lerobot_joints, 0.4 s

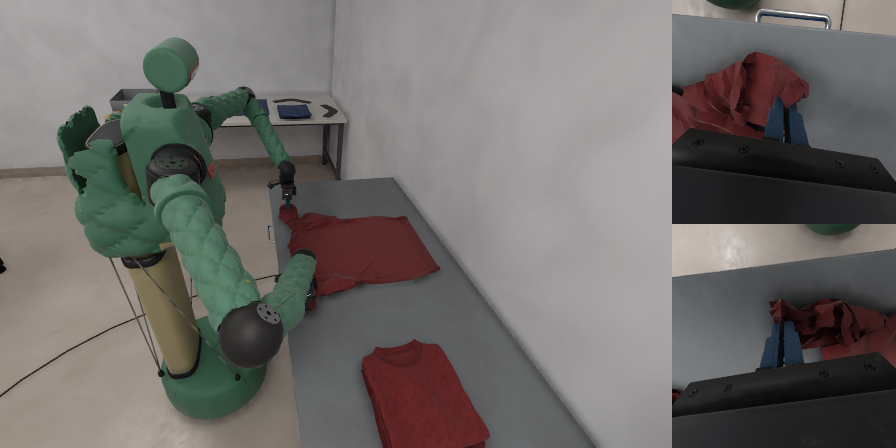R joints 81 71 -121 137 56 -66 66, 434 -321 847, 0 0 -100, -13 99 0, 4. L joints 82 72 -122 136 58 -65 63, 443 337 847, 0 0 -100, 14 99 0, 4. Torso joints 778. Base. Camera 317 -1151 1814, 21 79 -58, 98 -21 5
{"right_j1.pos": 80.9, "right_j2.pos": 71.1, "right_j3.pos": -121.2, "right_j4.pos": 136.7, "right_j5.pos": 56.4, "right_j6.pos": -66.1, "right_j7.pos": 66.3, "right_grip.pos": 4, "left_j1.pos": 82.3, "left_j2.pos": 72.5, "left_j3.pos": -121.8, "left_j4.pos": 135.5, "left_j5.pos": 57.7, "left_j6.pos": -65.2, "left_j7.pos": 62.8, "left_grip.pos": 4, "t1.pos": 778.1, "forward.pos": 0.0, "left.pos": 0.0, "turn_left.pos": 0.0}

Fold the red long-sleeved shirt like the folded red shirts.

{"right_j1.pos": 83.2, "right_j2.pos": 76.7, "right_j3.pos": -120.1, "right_j4.pos": 135.0, "right_j5.pos": 60.8, "right_j6.pos": -65.9, "right_j7.pos": 56.4, "right_grip.pos": 3, "left_j1.pos": 84.5, "left_j2.pos": 77.6, "left_j3.pos": -120.6, "left_j4.pos": 134.1, "left_j5.pos": 62.0, "left_j6.pos": -65.5, "left_j7.pos": 53.9, "left_grip.pos": 2, "t1.pos": 778.1, "forward.pos": 0.1, "left.pos": 0.0, "turn_left.pos": 0.0}
